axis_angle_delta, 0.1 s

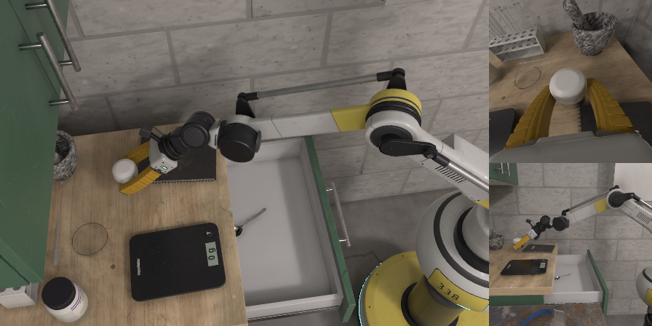R 469 -820 967, 57 -57 -60, -71 -71 0, 59. Camera 809 -129 2055, -43 -36 -83, -61 79 -3

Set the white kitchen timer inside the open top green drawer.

position: -4.2 2.9 0.2; rotation: 0.69 0.72 0.00 1.1; gripper: 4.8
